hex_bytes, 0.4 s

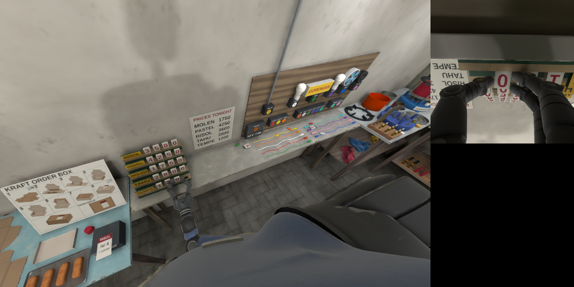R -234 827 412, -37 -4 93, -93 -4 -38, 33, tips 0 -28 176, 15 27 178, -15 27 178. Base. Head -21 49. Camera 884, 0 75 66, 100 0 0

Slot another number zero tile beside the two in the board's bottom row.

7E37B67377F2804803C7C8007E4801800819802800818801800800800800800
